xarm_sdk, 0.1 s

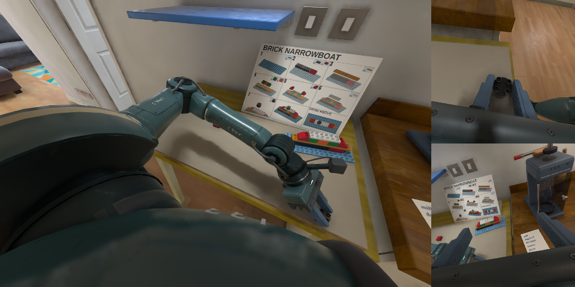R 346 -274 388, 87 33 -38, 34 -94 -5, 110. L 357 -76 36, 2 -79 -62, -100 -3 0, 30. Base. Head 41 47. Camera 89 53 423, 51 45 -73, 66 -75 0
right.set_servo_cartesian([346.3, -273.7, 387.6, -172.4, -67.7, 12.6])
right.set_gripper_position(850)
left.set_servo_cartesian([356.8, -76.4, 36.3, -179.9, -51.9, -88.5])
left.set_gripper_position(232)
base.move(0.0, 0.0, 0.0)
head.move(41.2, 46.9)

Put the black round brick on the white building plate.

right.set_servo_cartesian([346.3, -273.7, 387.5, -172.4, -67.7, 12.6])
left.set_servo_cartesian([356.8, -76.4, 42.3, -180.0, -51.9, -88.5])
left.set_gripper_position(0)
base.move(-0.1, 0.1, 0.0)
head.move(41.0, 46.9)
